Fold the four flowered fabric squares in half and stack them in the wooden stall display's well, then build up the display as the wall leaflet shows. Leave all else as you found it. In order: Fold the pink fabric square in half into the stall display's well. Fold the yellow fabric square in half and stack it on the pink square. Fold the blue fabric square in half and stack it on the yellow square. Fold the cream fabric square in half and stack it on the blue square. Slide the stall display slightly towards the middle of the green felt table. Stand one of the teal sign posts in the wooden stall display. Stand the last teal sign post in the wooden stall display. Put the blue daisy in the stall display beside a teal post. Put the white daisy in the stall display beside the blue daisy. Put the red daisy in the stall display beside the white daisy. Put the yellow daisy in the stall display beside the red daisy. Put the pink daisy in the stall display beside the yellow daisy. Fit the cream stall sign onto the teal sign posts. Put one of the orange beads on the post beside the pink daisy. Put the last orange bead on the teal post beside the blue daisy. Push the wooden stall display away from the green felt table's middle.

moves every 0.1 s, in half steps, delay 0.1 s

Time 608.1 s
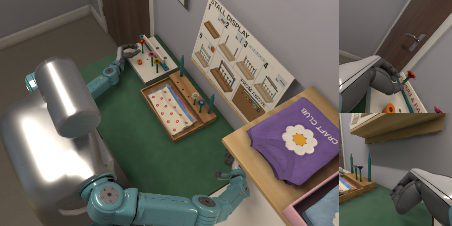C559 R567829398468567567565464567000t521544580i518547624m506544575e528762314 L464828540584519550551500414017t515469625i521437626m504437625e392809438

L524506518
L521504513
L516504509
L511504506
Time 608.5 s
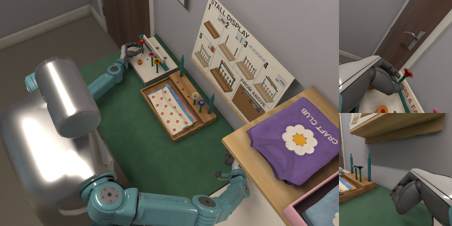C559 R568829398468567567565463567000t521544580i518547624m506544575e528762314 L468829543584519551552500414017t515469625i521437626m504437625e399808441

hold
hold
L500500500
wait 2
L498500500t500493500i500507500m500505500
hold
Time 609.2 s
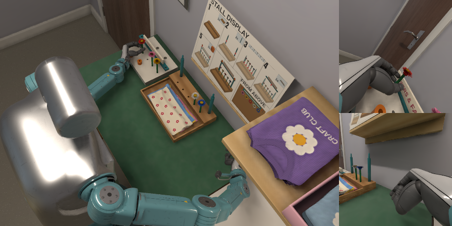C559 R568829398468567567565463567000t521544580i518547624m506544575e528762314 L469829544584519551552500414017t515469625i521437626m504437625e401808442

Lt500493499i500508499m500505500
L498500500t500494499i500508499m500505500
Lt500499499i500502499m500505500
Lm500506500
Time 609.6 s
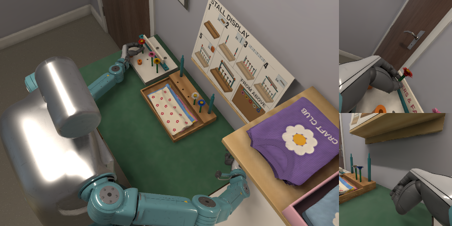C559 R568829398468567567565463567000t521544580i518547624m506544575e528762314 L469829544584519551552500414005t515464625i522444626m504443626e401808442

Lt500495498i499504498m500500499
Lt501490497i499506498m500500498
hold
hold
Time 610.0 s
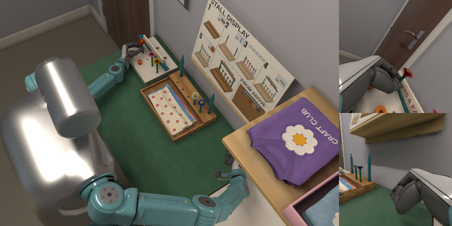C559 R568829398468567567565463567000t521544580i518547624m506544575e528762314 L469829544584519551552500414004t515464624i521445625m504444625e400808442

L500492502t501492498
L500484502
L500476500
L500470498500498502500
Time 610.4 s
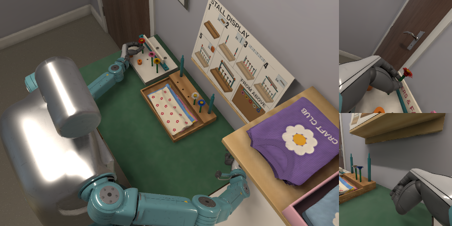C559 R568829398468567567565463567000t521544580i518547624m506544575e528762314 L469828544584519551552500414004t515463624i521445626m504444625e400808442

L498462498
L493456495e476500502
L480460481
L472468466
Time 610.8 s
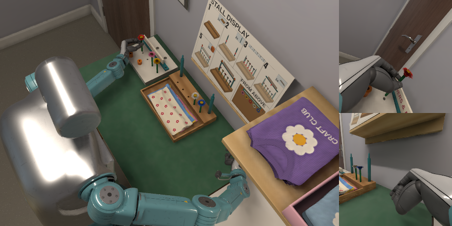C559 R568829398468567567565463567000t521544580i518547624m506544575e528762314 L468820544583519552552500415004t515463624i521445626m504444625e395807443

L480480455500502500500
L499488447500504500500
L521494437500506498500e488506466
L536496431502506500500e498506466
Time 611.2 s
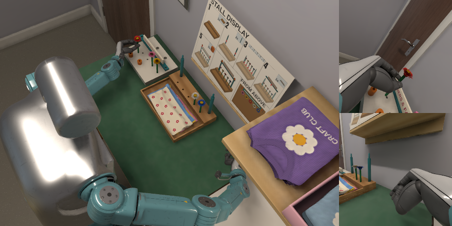C559 R567829398468567567565463567000t521544580i518547624m506544575e528762314 L465815535584520550551500414004t515463624i521445626m504444625e387809438

L546498425502506500500e507508462
L549498420500508500500
L549498420500510500500
L548498425500512500500
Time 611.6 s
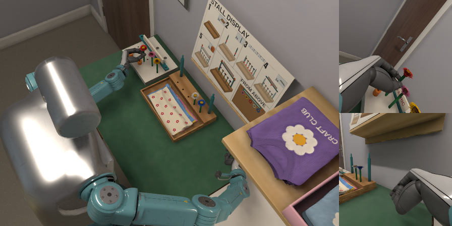C559 R567830398468567567565464567000t521544580i518547624m506544575e528762315 L474815519586520547547500412004t515463624i521445626m504444625e388810430

L551500430502514500500e509504472
L553500434502516500500e509502482
L556500437500518500500e512502488
L559498441500518500500e515500491
